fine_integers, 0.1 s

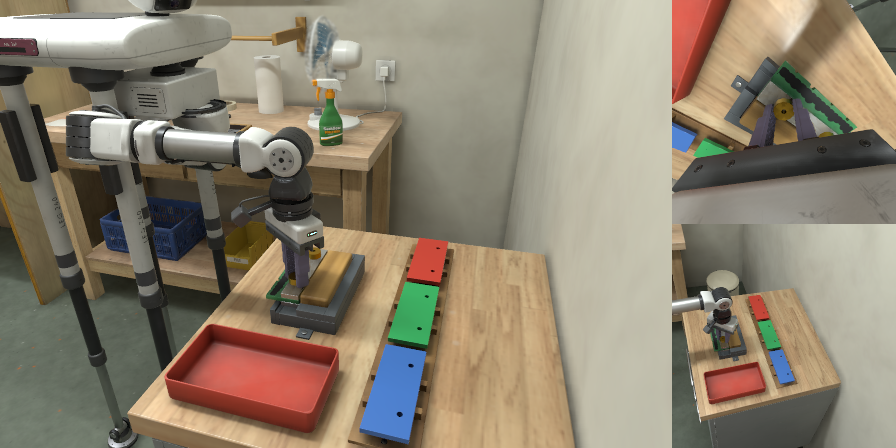R 624 -329 69, 0 0 -100, -82 57 0, 26. Base. Camera 923 -956 522, -30 84 -46, 94 33 -2
62422,-32865,6868,-14556,27839,76,2551,0,0,0

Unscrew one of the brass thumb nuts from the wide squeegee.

62401,-32875,6964,-21426,22893,1,2108,7,-2,1
